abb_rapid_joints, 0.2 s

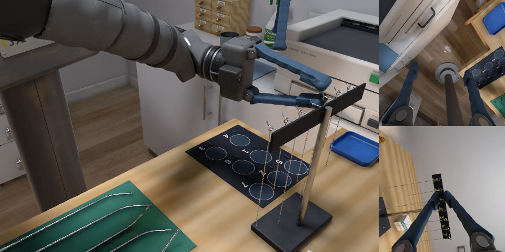R joints 102 -4 -119 94 49 -112 67, 663 110 241, 100 1 0, 0 0 100, 13. L joints 89 78 -73 106 143 -133 104, 444 466 189, 0 0 -100, 44 -90 0, 124. Camera 786 -373 477, -51 67 -54, 80 60 -1
T_ROB_R: MoveAbsJ [101.5,-4.5,-118.6,94.4,48.7,-112.5,66.8], vmax, fine, tool0;
T_ROB_R: g_MoveTo 13.0;
T_ROB_L: MoveAbsJ [88.6,77.6,-73.1,106.0,142.7,-132.8,103.5], vmax, fine, tool0;
T_ROB_L: g_MoveTo 124.0;

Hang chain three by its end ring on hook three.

T_ROB_R: MoveAbsJ [100.5,-5.3,-119.1,94.8,49.3,-114.6,68.5], vmax, fine, tool0;
